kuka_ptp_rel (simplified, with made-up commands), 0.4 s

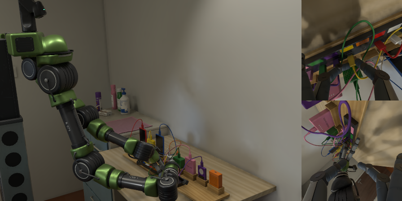R joints 53 11 78 -81 103 -58, 463 -375 116, 29 86 -42, -64 -15 -75, 65, tips 0 -21 145, 12 102 130, -12 21 147. L joints -60 46 30 115 101 143, 544 -218 63, 61 16 -78, 24 90 37, 54, tips 0 15 146, 12 -103 128, -12 -9 143. Torso joints 583. Base. Camera -201 -1519 748, 46 86 -23, 88 -48 -5

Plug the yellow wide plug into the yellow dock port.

R: PTP_REL {A1 0.04, A2 -0.08, A3 0.23, A4 0.01, A5 0.02, A6 0.14}
R: GRIP(65.7)
L: PTP_REL {A1 -0.01, A2 -7.11, A3 12.80, A4 -2.34, A5 -2.00, A6 -7.55}
L: GRIP(42.5)
L: SET_thumb({thumb_x 0.0, thumb_y 15.0, thumb_z 7.6})
